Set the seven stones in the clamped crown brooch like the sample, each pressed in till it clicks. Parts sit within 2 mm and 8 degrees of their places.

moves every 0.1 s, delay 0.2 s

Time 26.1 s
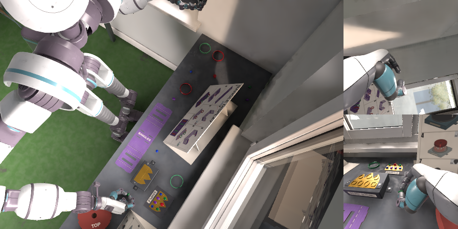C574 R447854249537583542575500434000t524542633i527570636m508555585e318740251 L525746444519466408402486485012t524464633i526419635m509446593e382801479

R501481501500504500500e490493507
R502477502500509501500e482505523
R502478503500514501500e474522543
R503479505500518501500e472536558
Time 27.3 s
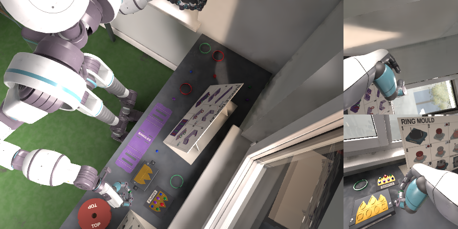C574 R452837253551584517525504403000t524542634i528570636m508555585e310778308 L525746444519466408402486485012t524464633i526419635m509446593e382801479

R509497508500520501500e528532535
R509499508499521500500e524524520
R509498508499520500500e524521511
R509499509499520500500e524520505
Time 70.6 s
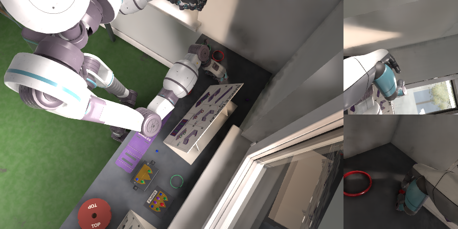C574 R563854413500600500588500453011t524536634i526581635m509554593e473796330 L524746444519466408402486485012t524464633i526419635m509446593e382801479

Ri501495500
R500499499t500502500i501495500
Rt500502500i501495500
Rt500503500i501495500
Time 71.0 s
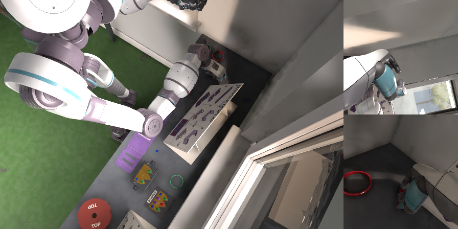C574 R563854413500600500588500453004t524540634i527575636m509554593e474795329 L525746444519466408402486485012t524464633i526419635m509446593e382801479

Rt500499499i500499499
Rt500502498i500497498m500500498
Rm500499496
Rt500504499i500496499
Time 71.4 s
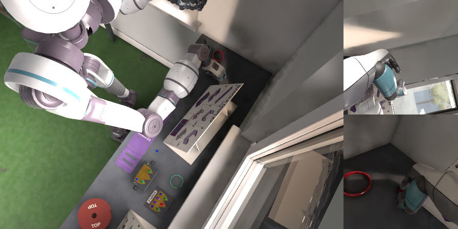C574 R563853412500600500588500453003t524540633i527573636m509554593e474795329 L525746444519466408402486485012t524464633i526419635m509446593e382801479

Rm500500496
Rt501505498i501495498m500500496
Rt501506498i501494498m500500496
Ri501494497m500500496
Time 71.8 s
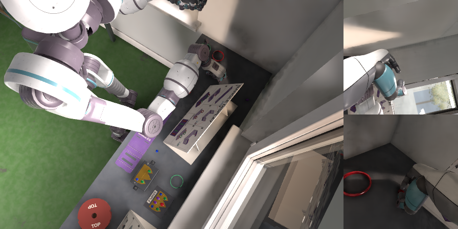C574 R563853413500600500588500453002t524541633i527572636m509554588e474795329 L525746444519466408402486485012t524464633i526419635m509446593e382801479

hold
R500499500m500500496
R499492499500499500500t501505498i501495498e508493491
R498481498501498500500t501504498i501496498m500501497e517485482
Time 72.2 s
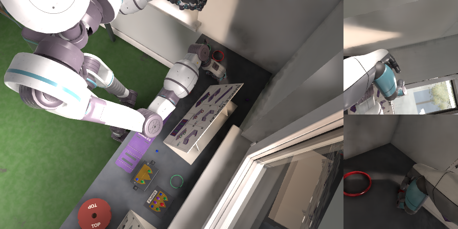C574 R563853412500600500588500453002t524541633i527572636m509554583e474795329 L525746444519466408402486485012t524464633i526419635m509446593e382801479

R496468495502496500500t500504498e523477471
R492460493502495501500t500503499m500501500e519479469
R489452490503495501500m500500502e511484470
R487447489503495501500i500497499m500500503e506489472
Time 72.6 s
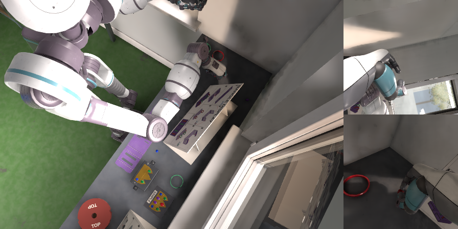C574 R561842411501600502591500458002t525541633i527572636m509555580e481788318 L525746444519466408402486485012t524464633i526419635m509446593e382801479

R488444488503495500500e505489473
R487445487503495501500m500500502e505489475
R487446486504495501500m500500502e505488476
R487445485504494501500e505487477
